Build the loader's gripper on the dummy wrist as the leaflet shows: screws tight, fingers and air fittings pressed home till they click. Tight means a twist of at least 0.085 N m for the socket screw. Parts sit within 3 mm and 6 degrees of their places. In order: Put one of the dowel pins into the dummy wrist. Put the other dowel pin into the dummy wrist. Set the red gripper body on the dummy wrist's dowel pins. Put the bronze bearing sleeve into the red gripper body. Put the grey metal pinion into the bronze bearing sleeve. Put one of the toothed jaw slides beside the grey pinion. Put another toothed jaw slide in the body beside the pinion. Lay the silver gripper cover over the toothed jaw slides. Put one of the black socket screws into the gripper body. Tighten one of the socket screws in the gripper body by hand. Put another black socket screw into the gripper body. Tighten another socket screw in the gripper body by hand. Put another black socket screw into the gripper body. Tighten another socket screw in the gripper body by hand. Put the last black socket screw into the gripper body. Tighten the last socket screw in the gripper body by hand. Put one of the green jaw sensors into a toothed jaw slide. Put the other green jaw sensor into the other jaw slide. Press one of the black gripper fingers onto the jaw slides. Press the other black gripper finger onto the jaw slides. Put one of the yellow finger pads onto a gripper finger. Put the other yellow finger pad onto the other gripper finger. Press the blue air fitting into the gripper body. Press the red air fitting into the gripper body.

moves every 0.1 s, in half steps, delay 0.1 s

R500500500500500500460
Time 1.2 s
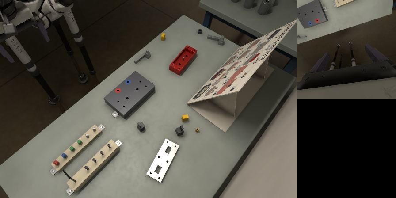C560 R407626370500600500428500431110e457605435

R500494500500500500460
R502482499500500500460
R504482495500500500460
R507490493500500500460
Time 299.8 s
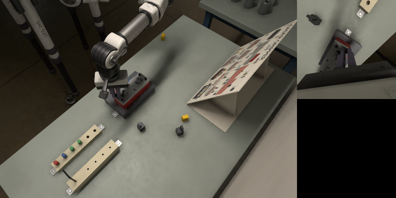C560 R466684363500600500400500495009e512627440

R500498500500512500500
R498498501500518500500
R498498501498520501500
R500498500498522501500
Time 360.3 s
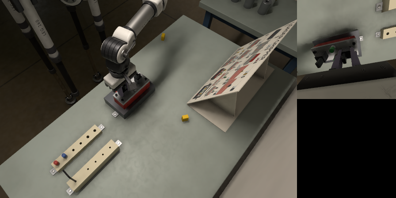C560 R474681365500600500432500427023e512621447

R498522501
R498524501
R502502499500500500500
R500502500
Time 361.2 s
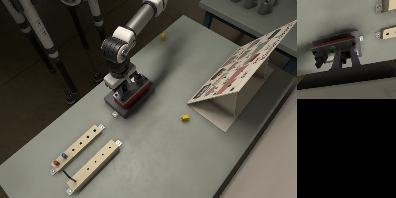C560 R474681365500600499432500427023e512621447

R496496500
R496494500
R496492500
hold
hold
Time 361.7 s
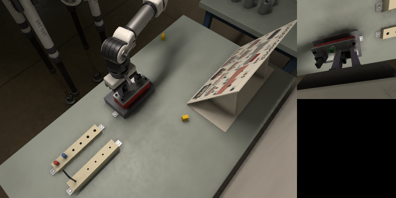C560 R474681365500600500432500427023e512621447

hold
hold
R498498501500500500500
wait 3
R500500500500500500500
hold
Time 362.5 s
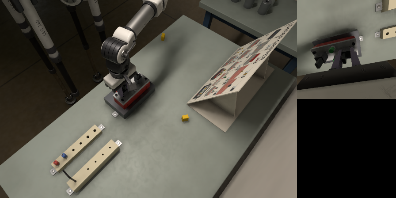C560 R474681364500600499432500427023e512621447

hold
hold
R500500500500500500510
hold
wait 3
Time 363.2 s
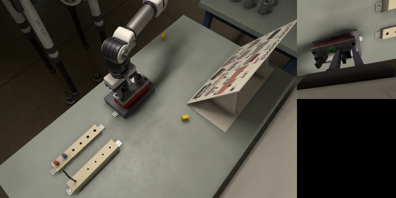C560 R474681364500600499432499427033e512621447

hold
R498482501502500499500
R497464499
R497448499
R502446499
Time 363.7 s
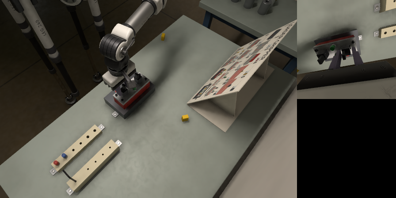C560 R474675365500600500432500427033e511618446

R508452498500496500500
R513466494500494500507
R521482492500490500500
R530494491499486498500
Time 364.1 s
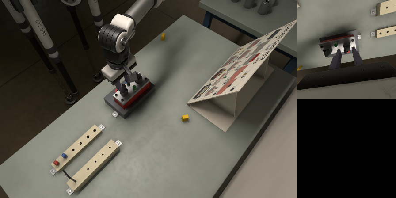C560 R476668364501600500434500425033e511614447

R548508487498478497500
R564522482497470495500
R583532475497462495500
R595538472496456493500
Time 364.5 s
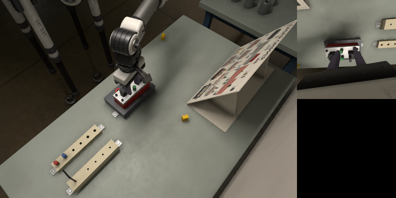C560 R488671360503600499451500413040e511615447

R602540470496454493500
R602542470498452492500
R602542470498452492500
R602542470499452491500
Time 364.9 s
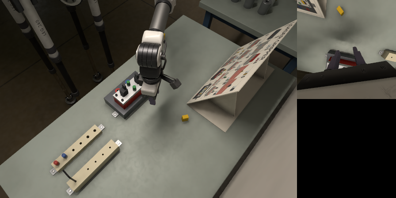C560 R506678355507600499478500403040e511618446

R600540471499454491500
R591536472499458491500
R578532478499464491500
R564526482500470493500
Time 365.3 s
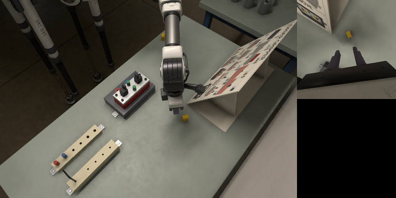C560 R527687349512599502511501401040e511622437

R547518485500478496500
R531512490500486496500
R516506495
R506502499499498498500
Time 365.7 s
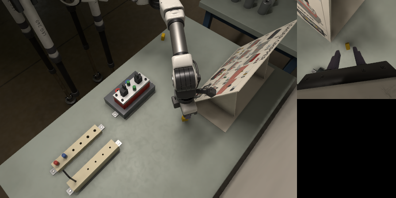C560 R534690347515599504523501403040e510624433

hold
hold
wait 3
R499510498
R499522498
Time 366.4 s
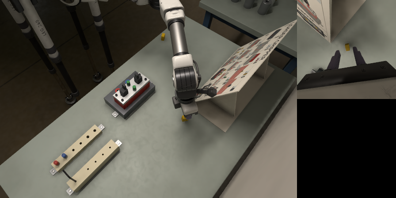C560 R534690346515599503523500403040e510624433

R501536497500502500500
R501542497
R498542497500502500500
R499538498
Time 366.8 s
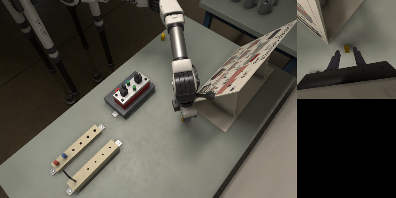C560 R534697346515599503522500402040e510628432

R500532500
R500524500
R500514500
hold
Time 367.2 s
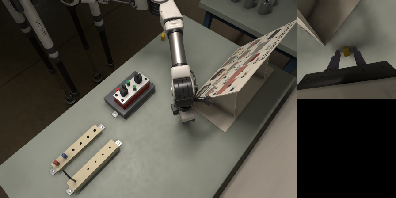C560 R534702346515599503522500402040e510630432

hold
R500498500500500500460
hold
hold
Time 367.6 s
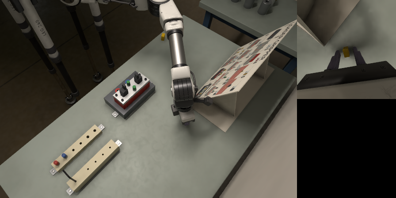C560 R534703346515599503522500402040e510631432

hold
hold
hold
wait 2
R500488500500502500500
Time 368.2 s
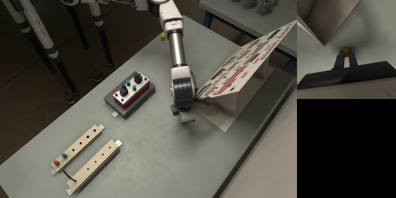C560 R534703346515599503522500402014e510630431

R496474500
R486464504500506500500
R475462509500512500500
R456458516500522500500
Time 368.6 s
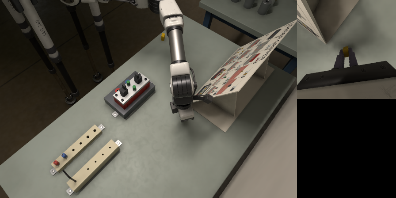C560 R532698346515599503518500402014e510628432

R435452521501530502500
R420444526501536502500e506472543
R412440528501540502500
R408440531501542502500
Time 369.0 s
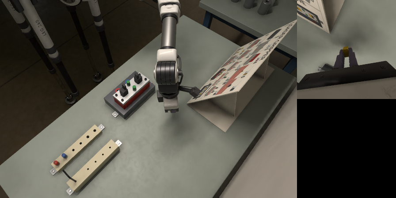C560 R519688351516599499497500400014e511622440

R407438529501542502500
R407438529501542502500
R407438529501542502500
R408438531501542502500
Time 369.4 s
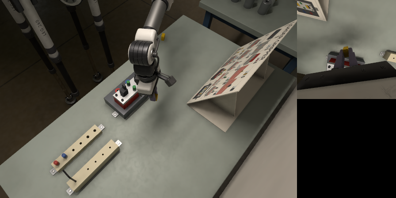C560 R498674358515599495465500406014e511613448

R409440528501542502500
R417446525501538502500
R428452523501534502500
R443462518501526502500
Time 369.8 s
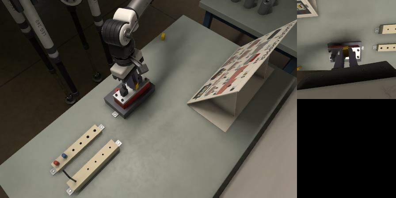C560 R482663363513599491441500419014e510608451

R456474513501520502500
R470490509501514502500
R480504505501510502500
R490514504
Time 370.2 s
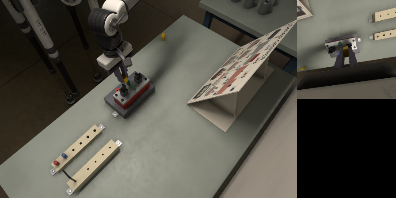C560 R475660365511599490433500426014e509606451

R496520500
R498516501
hold
hold
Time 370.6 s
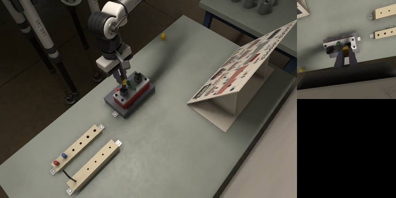C560 R474663366511599490432500427014e510608451

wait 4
R500502500500502500500
R500508500500506500500
R500512500498508501500
R501512502498506501500
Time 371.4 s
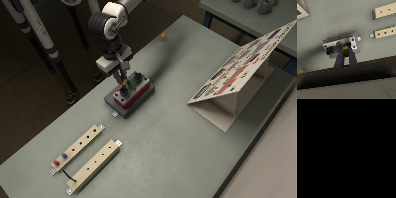C560 R474664366510599490430500429014e510609452

R499512503500504500500
R498512501
R500512500
R500512500
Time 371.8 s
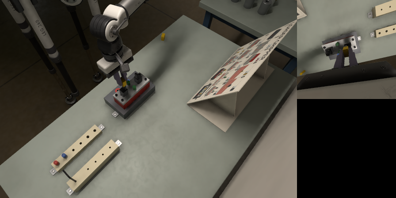C560 R474666366510599490428500430014e510610452

R500512500
R500512500
R500516500
R500520500
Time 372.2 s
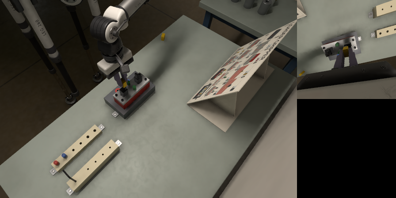C560 R474667366511599489429500430014e510611452

R500502500
hold
hold
R500502500500500500500
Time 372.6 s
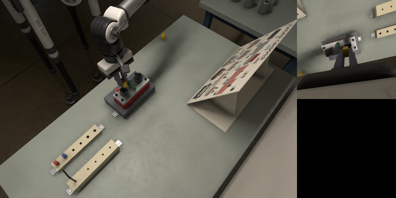C560 R474667366510599490429500430014e510611452

hold
hold
R500492500
R500482500
R500476500
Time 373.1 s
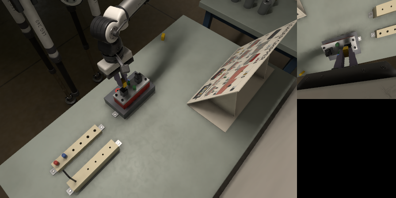C560 R474666366510599489428500430014e510610452

R500478500
R500486500
hold
hold
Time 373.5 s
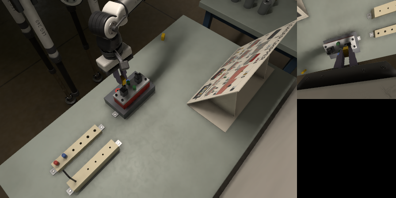C560 R474663366510599489428500430014e510609452

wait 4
R500502500
R499506498
R499510498
R501512497
R502510499
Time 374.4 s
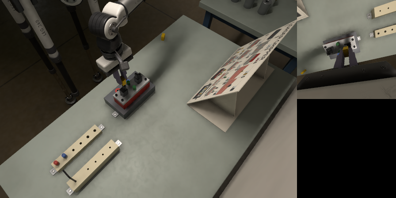C560 R474664366510599489429500430014e510609452

R500510500
R500510500
R500512500
R500512500
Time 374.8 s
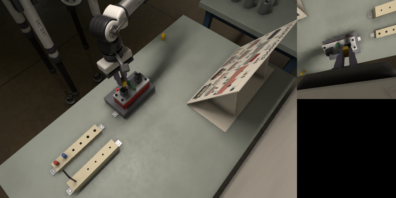C560 R474666365510599489429500430014e510610452

R498512501
R498512501
R500516500
R500502500500500500500
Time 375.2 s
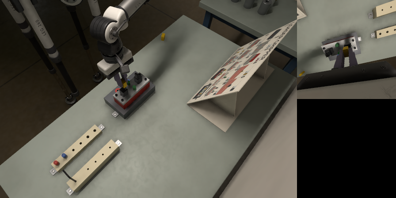C560 R474667366511599489429500430014e510610452

hold
R499502498
hold
hold
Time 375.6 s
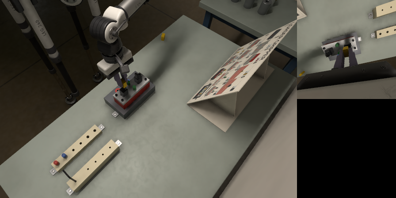C560 R474667366511599489429500430014e510610451

hold
R499492498501502502500
R499484498
R500478500
R501480502
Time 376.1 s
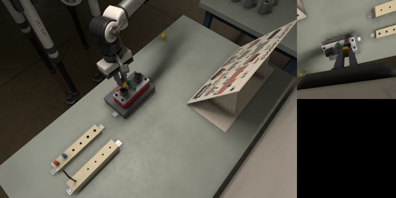C560 R474665365510599489428500431014e510609451

R500486500
hold
hold
hold
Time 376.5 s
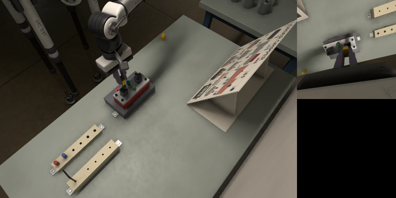C560 R474663365510599489428500431014e510609451

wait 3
R501502502
R501506502
R501510502
R501512502
R501512502
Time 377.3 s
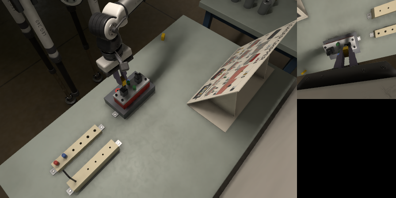C560 R474664366510599489428500431014e510609452

R501512502
R500512500
R500514500
R500514500
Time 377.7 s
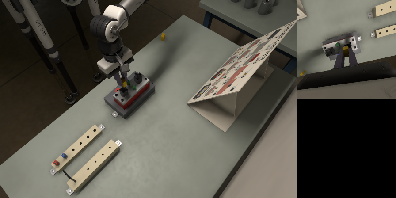C560 R475667366511599489428500431014e510610452

R500512500
R500514500
R499512498
R500512500
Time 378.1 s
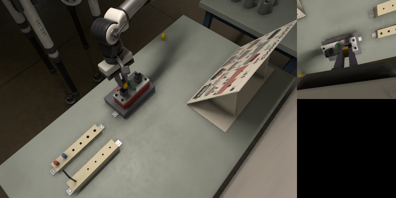C560 R475669366511599489428500430014e511611452

R500512500
R500512500
R500512500
R500512500
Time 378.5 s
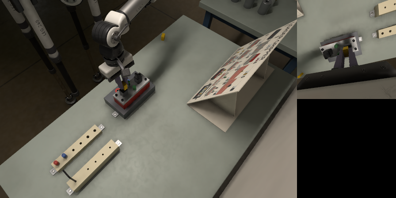C560 R475672366510599489428500431014e511612452

R500512500
R500510500
hold
hold
